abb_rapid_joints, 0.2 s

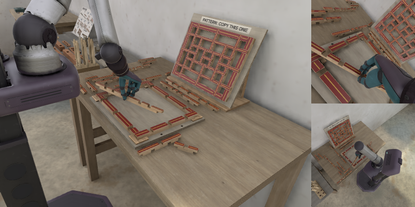R joints -31 49 -32 139 -38 -43 36, 372 35 887, -11 -3 -99, 95 28 -12, 9, tips 15 32 125, 23 55 126, 6 56 125, -10 43 56, -22 42 50. Torso joints 782. Base. Camera -53 -769 1377, 50 70 -50, 82 -57 3
MoveAbsJ [-30.7,49.1,-32.1,138.6,-37.7,-42.8,35.5], vmax, fine, tool0;
g_MoveTo 9.1;
Set_thumb [15.0,31.8,125.1];
Set_index [23.4,55.5,125.9];
Set_middle [6.1,56.3,125.4];
Set_ring [-9.8,43.1,55.6];
Set_little [-21.8,41.8,50.5];
Set_torso [782.3];
Set_base [0.0,0.0,0.0];

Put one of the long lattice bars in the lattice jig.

MoveAbsJ [-30.3,51.0,-32.1,142.4,-27.2,-42.6,38.6], vmax, fine, tool0;
g_MoveTo 0.5;
Set_thumb [17.0,48.4,120.1];
Set_index [22.4,48.3,123.5];
Set_middle [5.5,50.9,123.1];
Set_ring [-9.9,43.4,55.4];
Set_little [-21.0,40.9,51.0];
